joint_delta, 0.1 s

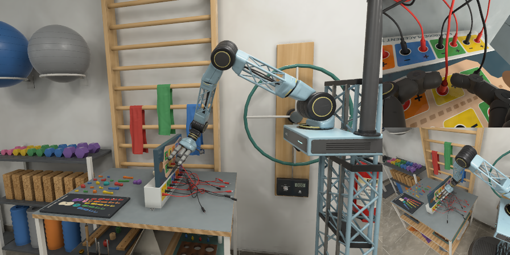R joints -4 55 -33 109 -79 -54 -5, 770 -128 974, 48 37 -79, -1 91 42, 12, tips 0 -19 157, 30 116 164, 0 17 159, -30 120 162. Torso joints 664. Camera 542 1211 1394, 10 -98 -15, -99 -10 -4

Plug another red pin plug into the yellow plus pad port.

R500500500501501500499506t500498501i500508494m500503501r500504495
